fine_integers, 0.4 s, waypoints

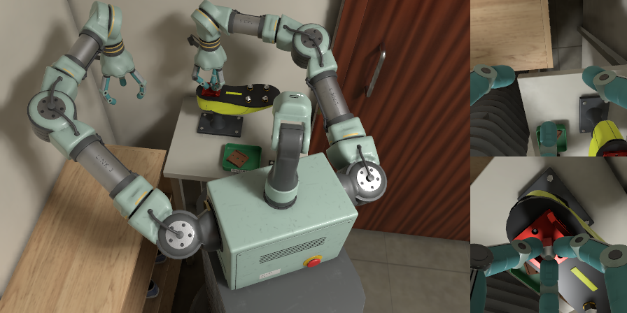R 555 2 192, 0 0 -100, -11 -99 0, 12, tips 0 -15 144, 13 6 144, -11 7 144. L 544 261 243, 0 -1 -100, 100 -1 0, 70, tips 0 43 146, 37 -21 147, -37 -21 147. Base. Camera -370 238 1069, 57 -20 -79, -31 -95 1
55518,159,19166,-31357,1802,-25,1211,0,-1495,14438,1260,647,14409,-1099,708,14373,54383,26073,24330,22280,22081,-101,6957,0,4290,14642,3729,-2140,14666,-3677,-2124,14666,0,0,0

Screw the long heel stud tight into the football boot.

55508,137,18842,-26236,17377,79,0,0,-938,14235,398,372,14071,-507,204,14076,54482,26044,24370,22279,22083,-107,7051,0,4267,14639,3806,-2207,14705,-3659,-2071,14654,19,-7,-1
